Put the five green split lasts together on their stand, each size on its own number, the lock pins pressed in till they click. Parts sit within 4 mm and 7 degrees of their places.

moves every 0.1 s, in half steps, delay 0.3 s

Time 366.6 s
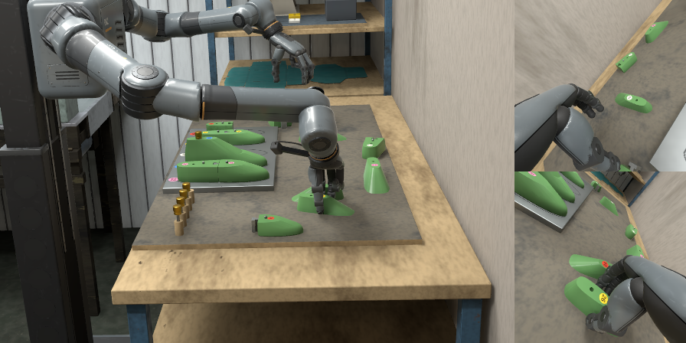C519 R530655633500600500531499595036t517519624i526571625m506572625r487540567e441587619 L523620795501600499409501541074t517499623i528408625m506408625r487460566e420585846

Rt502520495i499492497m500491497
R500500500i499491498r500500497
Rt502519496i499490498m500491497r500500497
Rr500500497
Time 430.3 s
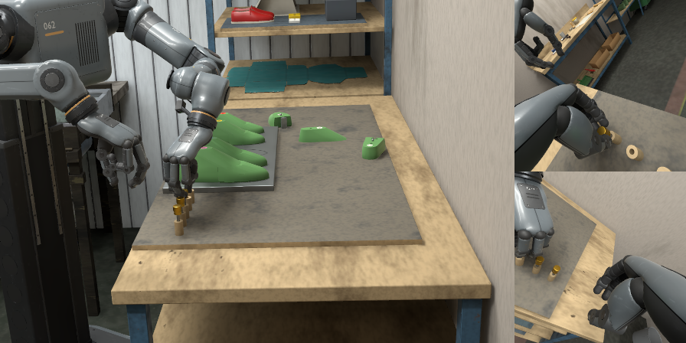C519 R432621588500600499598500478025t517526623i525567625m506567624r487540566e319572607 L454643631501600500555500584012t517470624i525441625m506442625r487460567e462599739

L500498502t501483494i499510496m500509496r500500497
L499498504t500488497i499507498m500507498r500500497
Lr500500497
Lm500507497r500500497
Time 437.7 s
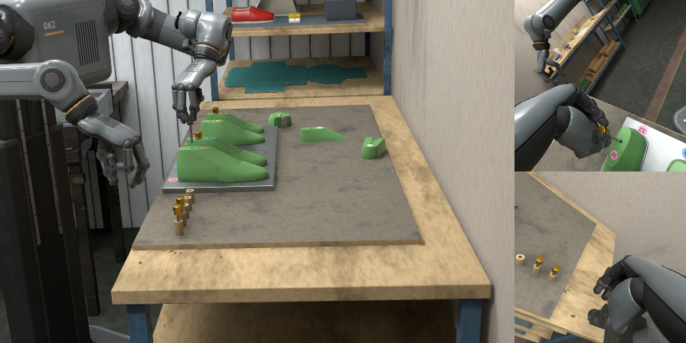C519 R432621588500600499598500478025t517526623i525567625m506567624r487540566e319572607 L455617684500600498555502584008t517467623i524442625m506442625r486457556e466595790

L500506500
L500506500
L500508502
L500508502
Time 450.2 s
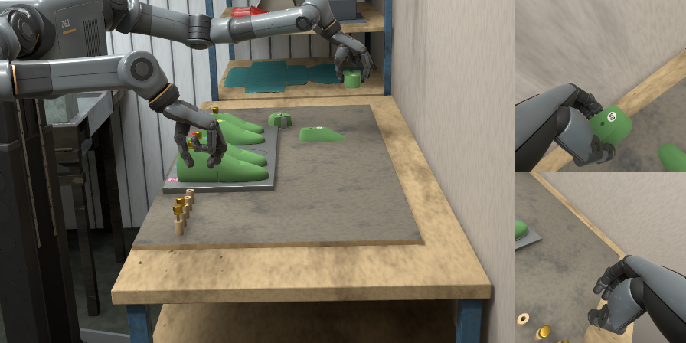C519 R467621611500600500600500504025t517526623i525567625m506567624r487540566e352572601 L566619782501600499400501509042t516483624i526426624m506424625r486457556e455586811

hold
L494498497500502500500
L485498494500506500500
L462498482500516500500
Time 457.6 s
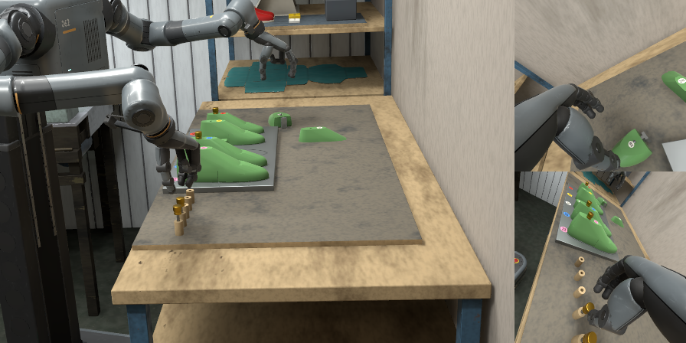C519 R453636620501600500554499584028t517525623i526569625m506569624r487540566e354580602 L513620813501600498404500473071t517497624i528410625m506409625r487460567e408591845

hold
hold
R502508500
R502516498
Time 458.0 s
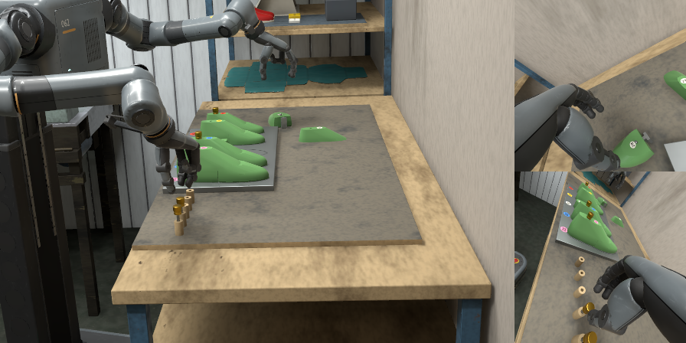C519 R453636620501600500554499584028t517525623i526569625m506569624r487540566e354580602 L513620813501600499404501472071t517497624i528410625m506409625r487460567e408591845

R502522498500500502500
R502526498
R500526500
R500522500t500502500i500497500m500498500
R500514500t500504500i500495500m500495500
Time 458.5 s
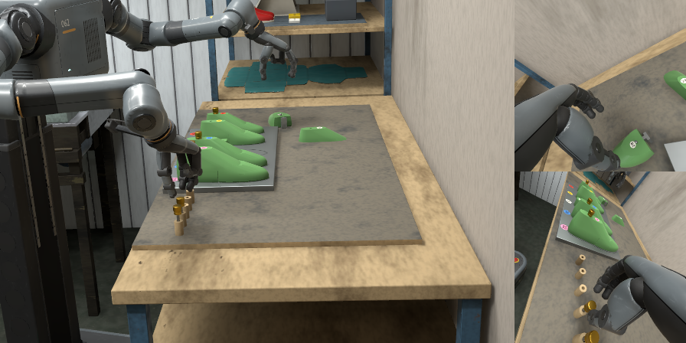C519 R454639620501600500554500584028t517525623i526569625m506569624r487540566e355582603 L513620813501600499404501472071t517497624i528410625m506409625r487460567e408591845

R500508500i500495500
R500504500t500503500i500495500m500495500
Rt500503500i500495500m500495500
Ri500495500m500495500
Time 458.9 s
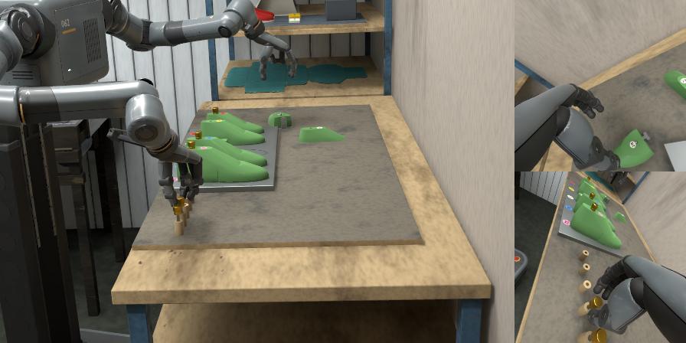C519 R454643620500600500554500584024t517527623i525567625m506567624r487540566e356584603 L513620813501600499404501472071t517497624i528410625m506409625r487460567e408591845

Rt500503500i499495500m500495500
Rt500499500i500498500m500495500
Ri500500499m500495500
Rm500495500
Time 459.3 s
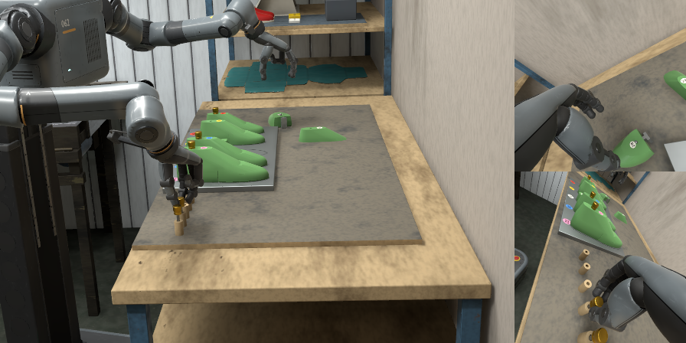C519 R454644620500600500554500584014t517530623i525561625m506561624r487540566e356584603 L513620813501600499404501472071t517497624i528410625m506409625r487460567e408591845

Rt501505499i500496499m500499499
Rt501511498i499494499m500498498r500500498
R498492500t501510498m500499498r500500497
R498480500t501510497i499494498m500497498
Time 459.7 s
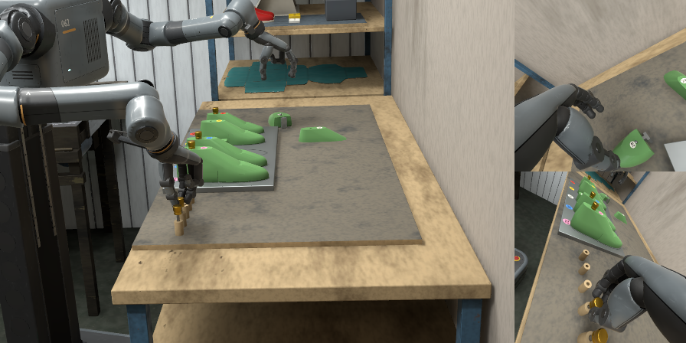C519 R454644620500600500554500584012t517529623i525560624m506555625r487540566e356584603 L513621813501600499404501472071t517497624i528410625m506409625r487460567e408591845

R500454502t501511497i499492498m500496498r500500497
R501428506t501511497i499492497m500495498r500500497 L500500500
R503408521500498500500
R504404541500494500500t502513496i499491497m500495498r500500497
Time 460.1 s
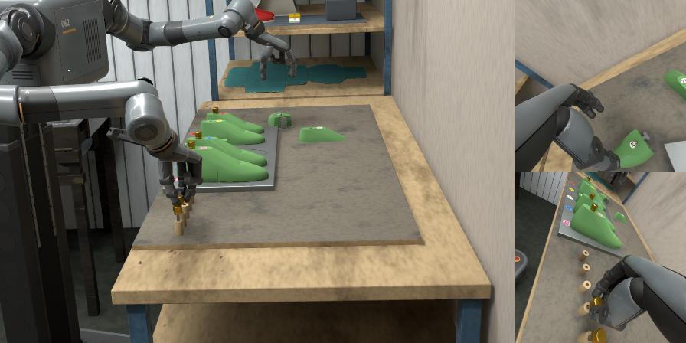C519 R454642620500600500554500584010t517531623i525559625m506556624r487540564e356584603 L513620813501600499404501472071t517497624i528410625m506409625r487460567e408591845

R505406572500490500500t502515496i499491497e517466493
R507414600500488500500t502517495i499490497m500494497r500501497 L500500502
R508438619500488500500i499489496
R508462629502486500500
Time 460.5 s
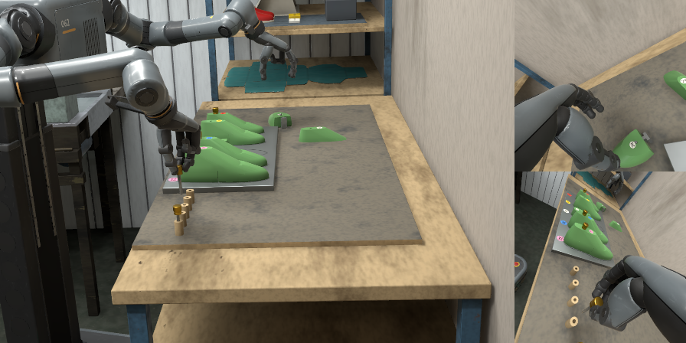C519 R454624624501600500552500585009t516531623i525559625m506555624r487540560e356577602 L513620813501600499404501473071t517497624i528410625m506409625r487460567e408591845

R510482633502486500500r500501499
R510494631500486500500
R508500631500486500500t502514495i499490496m500495497r500501499 L500500498
R506500630502486498500t502516495i499489496m500494497r500501499
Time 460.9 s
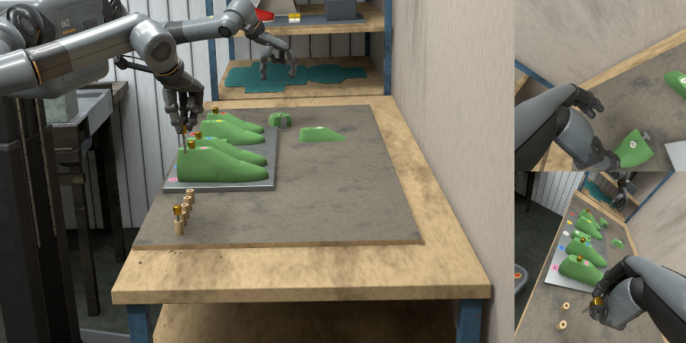C519 R456610652500600500543500590008t516532623i525559625m506555624r487541558e367577602 L513620813501600499404501472071t517497624i528410625m506409625r487460567e408591845

R506498632502486498500
R508498631502486498500
R508500631502486500500
R508500629500486500500
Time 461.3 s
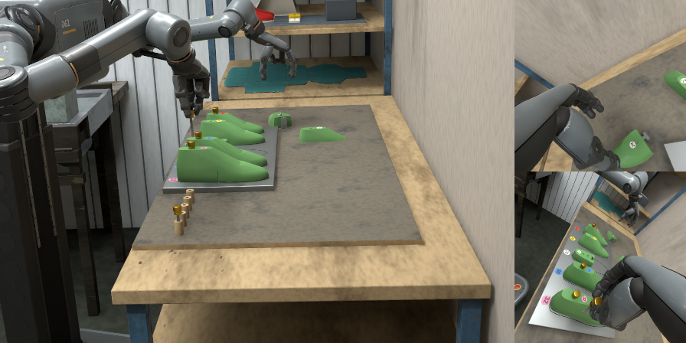C519 R458610677500600499534500594008t516532623i525559625m506555624r486542556e380582605 L513620813501600499404501472071t517497624i528410625m506409625r487460567e408591845

R508500629500486498500
R508500631502486498500
R508500631502486498500
R508500631502486500500
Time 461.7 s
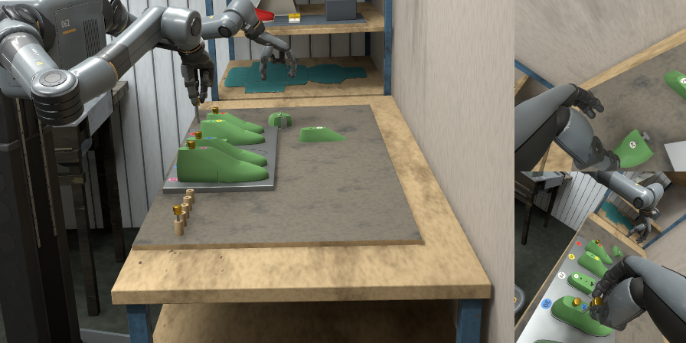C519 R460610705500600499524501597008t516532623i525559625m506555624r486543556e401587617 L513620813501600499404501472071t517497624i528410625m506409625r487460567e408591845

R509500627502488500500
R510502621502488498500
R508508602502490498500
R506514576502492498500
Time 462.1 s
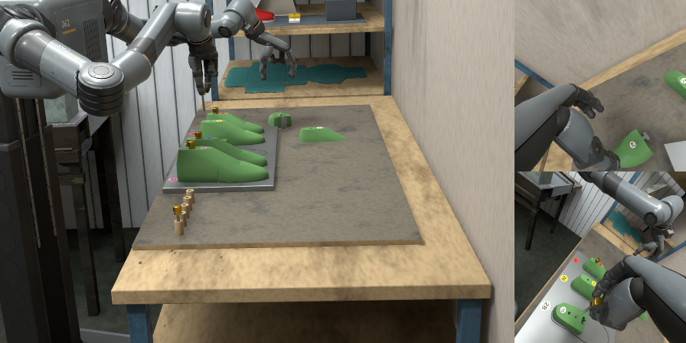C519 R461610737500600500512500599008t516532623i525559625m506555624r486543556e422586640 L513620813501600499404501472071t517497624i528410625m506409625r487460567e408591845

R505514545
R503510519502498498500
R503504505t503513496i499490496m500496499
R502502498t503511497i499491497m500498499
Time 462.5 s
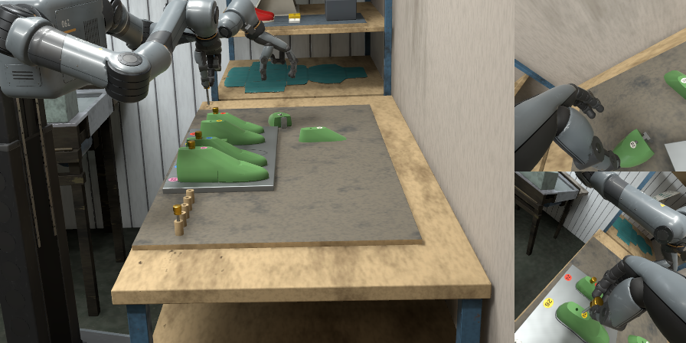C519 R463612756500600500506500600008t516532623i525559625m506555624r486543556e428585653 L513621813501600499404501472071t517497624i528410625m506409625r487460567e408591845

hold
Rt502511497
hold
hold
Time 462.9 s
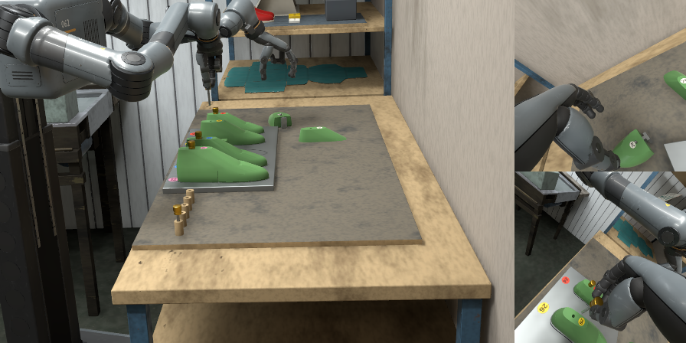C519 R463613758501600500505500600009t517532623i525559625m506555624r486543556e428586655 L513620813501600499404501473071t517497624i528410625m506409625r487460567e408591845

hold
hold
R500498500
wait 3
R500502500
R498508500500500502500
R498518500
R500528500
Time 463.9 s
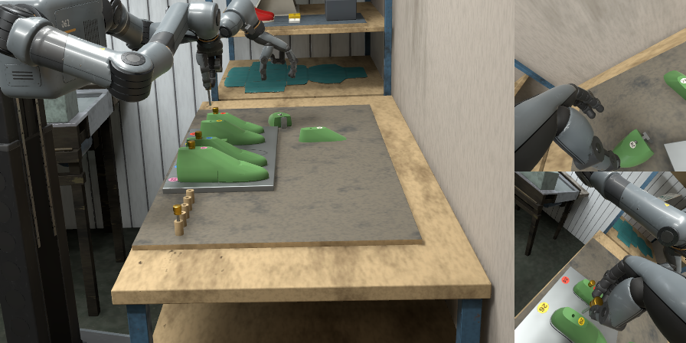C519 R463613758501600501505499600009t517532623i525559625m506556624r486543556e428586655 L513621813501600499404501473071t517497624i528410625m506409625r487460567e408591845

R502534500500500502500
R500534500
R500528500
R500522500
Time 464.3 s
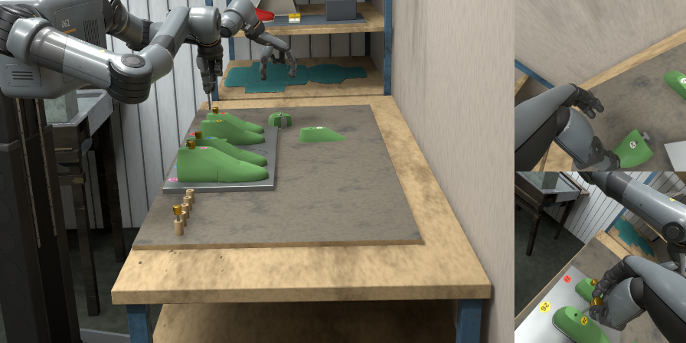C519 R463618758500600500505500600009t517532623i525559625m506556624r486543556e427588655 L513621813501600499404501472071t517497624i528410625m506409625r487460567e408591845

R500514500502500500500
R500508500
R500506500
R500506500t501511497i499490496m500498500
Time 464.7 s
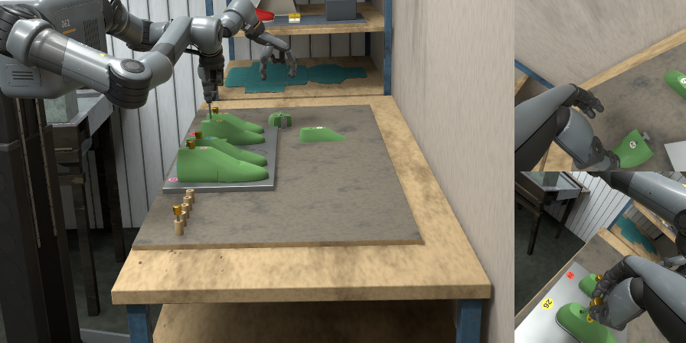C519 R464624758499600500505500600009t517532623i525559625m506556624r486543556e426590655 L513621813501600499404501472071t517497624i528410625m506409625r487460567e408591845

R498506500
R498506500
R500506500
R500504500
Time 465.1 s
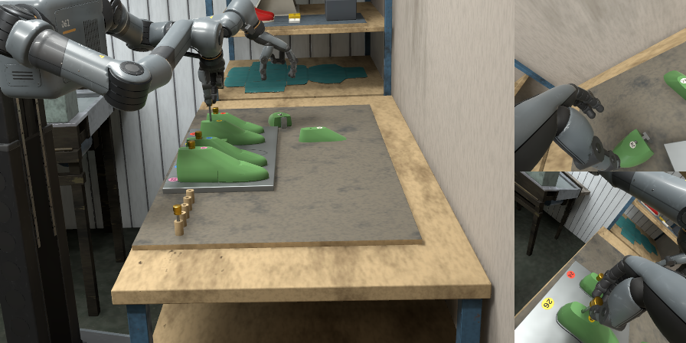C519 R464625758499600501505499600009t517532623i525559625m506556624r486543556e426591655 L513620813501600499404501472071t517497624i528410625m506409625r487460567e408591845

hold
hold
hold
R500508500t503519493i499487495m500494497r500500501
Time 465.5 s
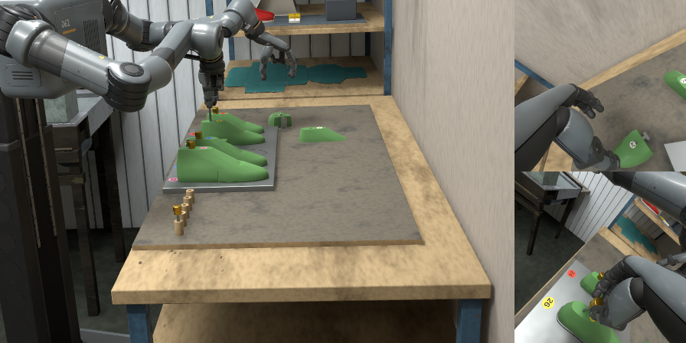C519 R464626758499600501505499600009t516531623i525558625m506556625r486543556e426591655 L513621813501600499404501472071t517497624i528410625m506409625r487460567e408591845

R500514500t505530487i498481492m500489494
R498520500t505530487m500489494
R498522500t505530487i498479491m500488494
R500524498
R500530498t506533484i498476489m500486493r500500499
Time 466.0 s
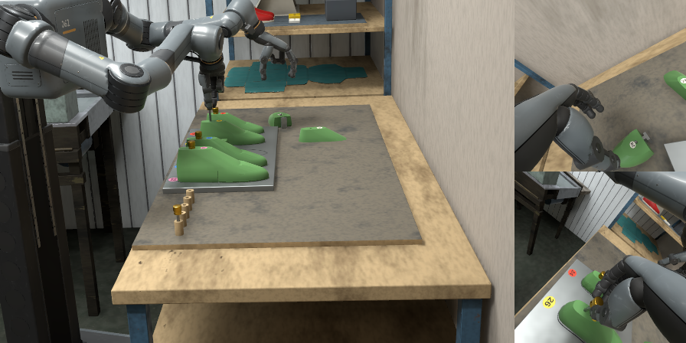C519 R464628759499600501505499600007t516533623i525558625m506555624r486543557e425593655 L513621813501600499404501472071t517497624i528410625m506409625r487460567e408591845

R500530498t507538481i498475488m500484492
R500536498t507541478i498473486m500482490
R501534496t507541477i498475488m500480487
Rm500480488
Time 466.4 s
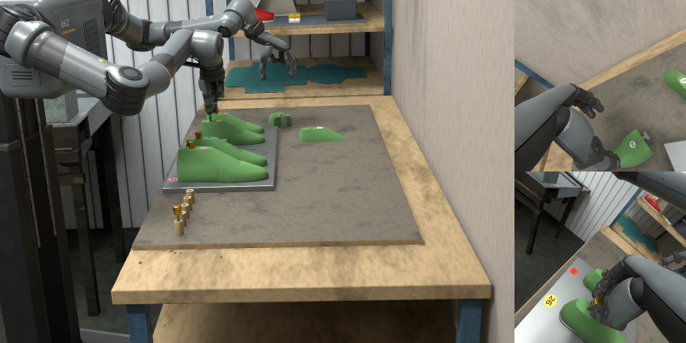C519 R463631759499600502505498600006t516534622i525558625m506555624r486543557e424594655 L513620813501600499404501473071t517497624i528410625m506409625r487460567e408591845

R500512498
hold
hold
R500518498
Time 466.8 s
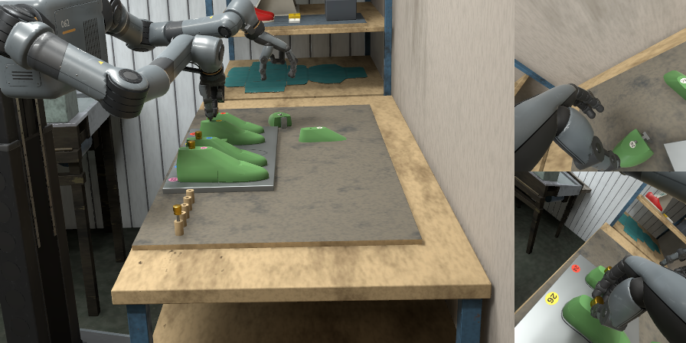C519 R464635759499600502505498600006t515534622i525558625m506554624r486543556e424595655 L513621813501600499404501472071t517497624i528410625m506409625r487460567e408591845

R500526498
R500530498
R500528498
hold
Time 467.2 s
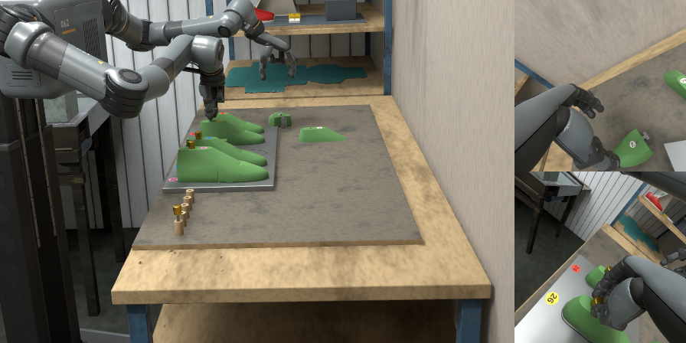C519 R463635759499600502505498600006t515534622i525558625m506554624r486543556e424595655 L513620813501600499404501472071t517497624i528410625m506409625r487460567e408591845

R500526500
R500516500
R500506498
R500498500
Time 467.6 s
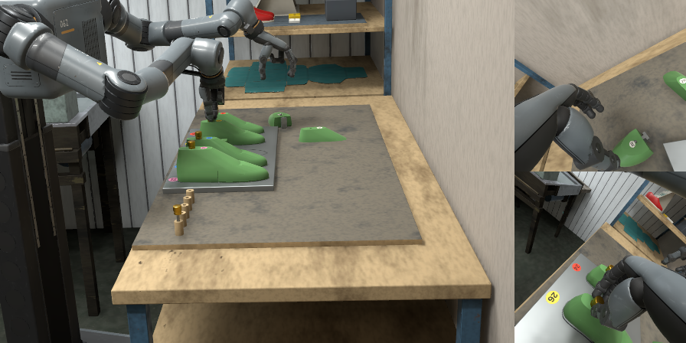C519 R463636759500600502505498600006t515534622i525558625m506554624r486543556e424596656 L513620813501600499404501473071t517497624i528410625m506409625r487460567e408591845

R500490500
Re506488499
R498492498t507537481i498477490m500482489 L498498500
Rt508541477i498475488m500480487
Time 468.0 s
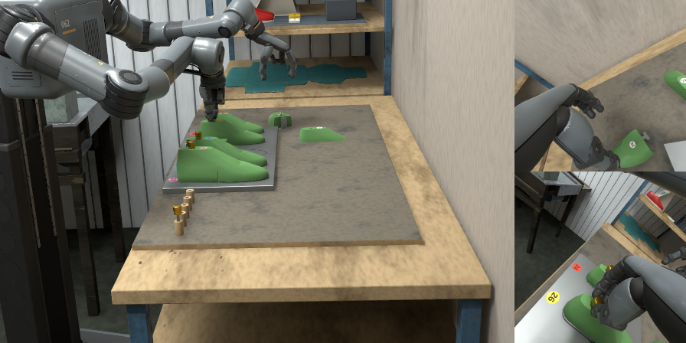C519 R464636759499600501505499600006t515534622i525558625m506554624r486543556e424595656 L513621813501600499404501472071t517497624i528410625m506409625r487460567e408592845

L500500498
hold
hold
R500502498 L498506500
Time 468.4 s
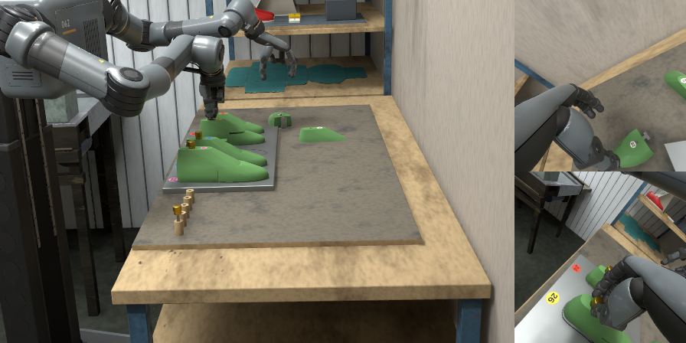C519 R463635759499600501505499600006t515534622i525559625m506555624r486543556e424594655 L513620813501600499404501472071t517497624i528410625m506409625r487460567e408591845

R500504498t505532486i498480492m500485491 L498514500e496498501
R498504500t502512497i499493498m500494498 L498534500
R498502500t500499500i500501500m500501500 L500550500
L500566500
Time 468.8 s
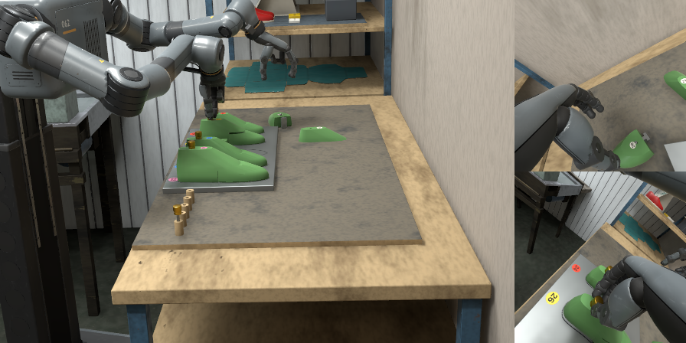C519 R464635759499600501505499600006t515534622i525559625m506554624r486543556e424594655 L513621813501600499404501473071t517497624i528410625m506409625r487460567e408592845

Rt500499499i500502500m500502499 L500570500
R498498500t500499499i500502499m500502499 L498568500
R498496500t500496500i501506500m500507500r500499502 L498556500
R498492500t501492500i501508499m500511500r500499505 L498538500
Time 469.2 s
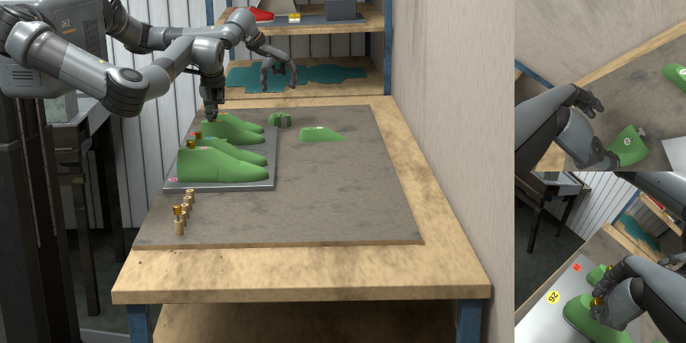C519 R463636758499600501505499600011t515531623i525560625m506556625r486543556e424594655 L513631813501600499404500473072t517497624i528410625m506409625r487460567e406594844

R498484498498500500500t501495501i500505500r500498507 L498520502
R500462490498502500500t501499501m500505500r500498506 L500506502
R498444475500508500500m500501500r500499505
R494440448500516500500
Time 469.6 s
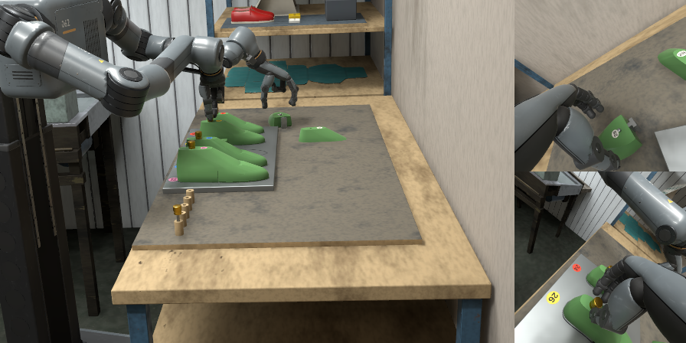C519 R463634758499600501505499600024t516526623i525567625m506566624r487541560e425593655 L513644813501600499404501473072t517497624i528410625m506409625r487460567e404599842

R490452422500522500500r500500502 L501498496
R488472397500530500500
R486490380500536500500r500500501
R485498374500538502500
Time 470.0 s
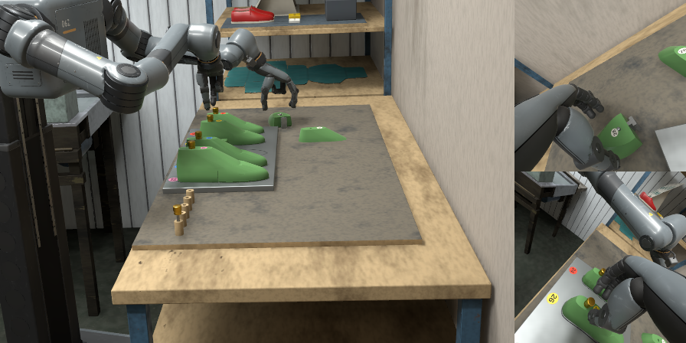C519 R463625753499600500511500599026t516526624i525568625m506568624r487540565e424591649 L513644813501600499404501473072t517497624i528410625m506409625r487460567e404599842

R485500374500538502500
R485502376498538502500
R485502376498538500500 L498500502
R485500374498538500500
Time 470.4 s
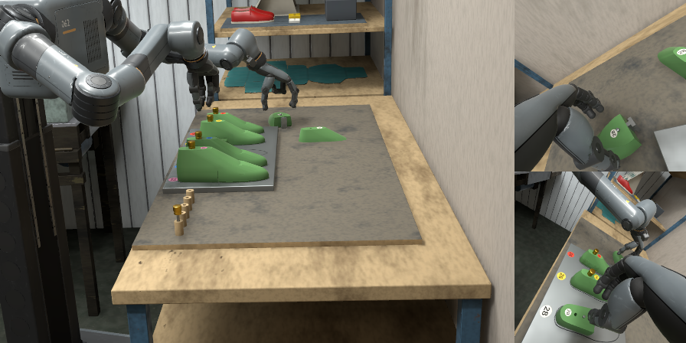C519 R460621729500600501535499594025t516526624i525568625m506568624r487540567e411592629 L513644813501600499404501473072t517497624i528410625m506409625r487460567e404599842

R485500374500538500500
R485502374500538502500
R485502374498538502500
R485502384498534500500e396478478
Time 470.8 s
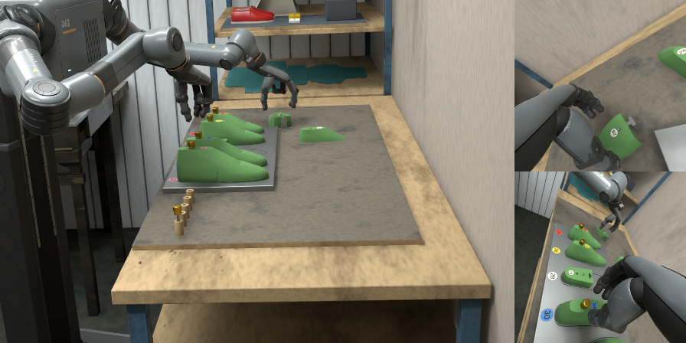C519 R456621702500600501560499580025t516526624i525568625m506568624r487540567e389590612 L513644813501600499404501473072t517497624i528410625m506409625r487460567e404599842

R486502393498532500500e402530503
R487502389498534502500
R486502380498536502500
R485502374498538500500e415462501 L500500498
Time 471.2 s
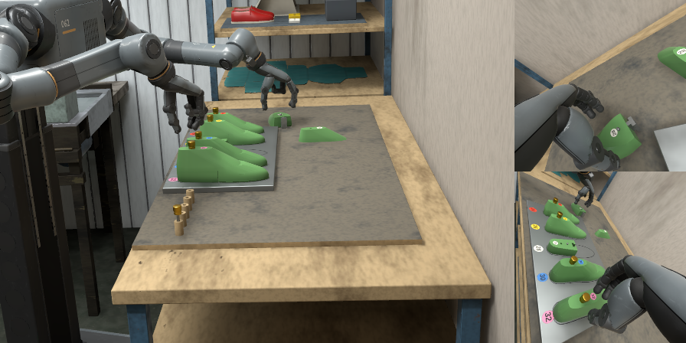C519 R452621673501600501581499559025t516526624i525568625m506568624r487540567e360585604 L513644813501600499404501473072t517497624i528410625m506409625r487460567e404599842

R483500372500540500500e420470508
R485500376500538500500e434472510
R486500380498536500500
R488502397498532502500
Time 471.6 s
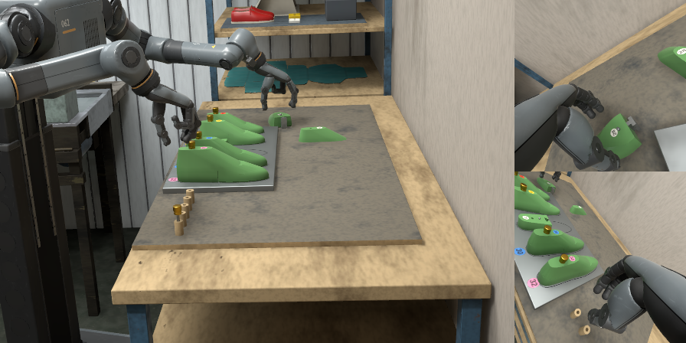C519 R449621648501600500594499535025t516526624i525568625m506568624r487540567e341579604 L513644813501600499404501473072t517497624i528410625m506409625r487460567e404599842

R489502417498526502500
R494500446498516500500
R496500471500510500500
R500500490
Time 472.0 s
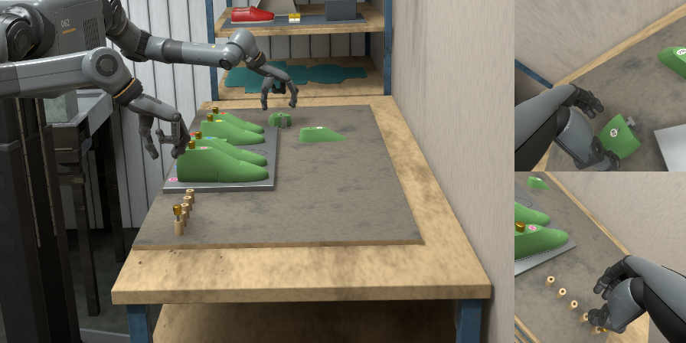C519 R446621626500600500599500513025t516526624i525568625m506568624r487540567e333577606 L513644813501600499404501473072t517497624i528410625m506409625r487460567e404599842

R501500496
hold
hold
L500502500
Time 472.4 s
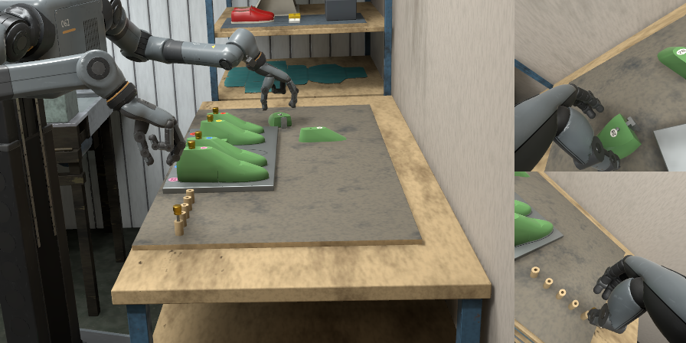C519 R445621619500600500600500504025t516526624i525568625m506568624r487540567e331577607 L513644813501600499404501473072t517497624i528410625m506409625r487460567e404599842

L500510500
L500520500500500502500
L500530500
L500536500t500498500i500503500m500503500
L500536500t500496500i500505500m500505500
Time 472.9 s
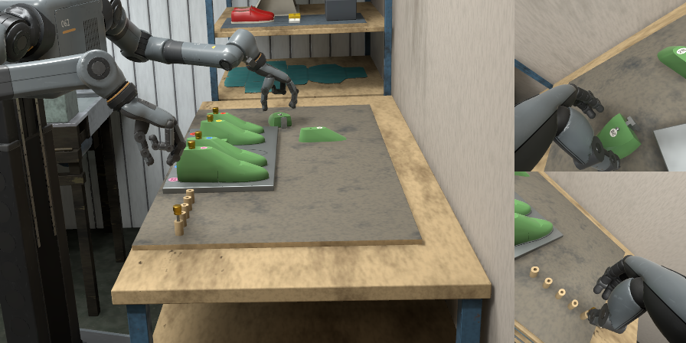C519 R445621618500600500600500504025t516526624i525568625m506568624r487540567e331577607 L513645813501600499404501473072t517497624i528410625m506409625r487460567e404599842

L498530500m500505500e498506498
L498520502t500496500i500505500m500505500
L500512502t500496500i500505500m500505500
Lt500496500i500505500m500505500
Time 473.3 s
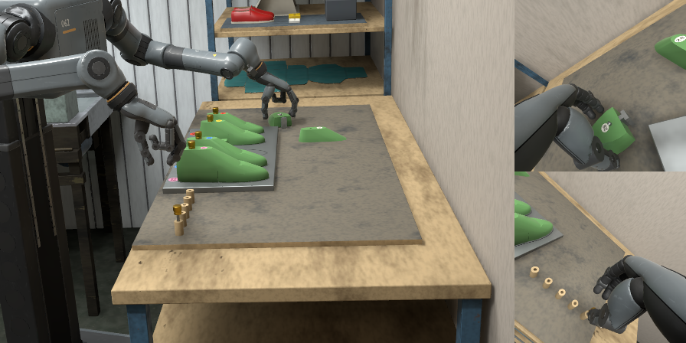C519 R445621618500600500600500504025t516526624i525568625m506568624r487540567e331577607 L513653813500600499404500473066t517495624i527413625m506413625r487460567e404602840

L500502500t500496500i500505500m500505500
Lt500501500i500499500m500505500
Li500499500m500505500
Lt500493500i500503500m500502499r500500499
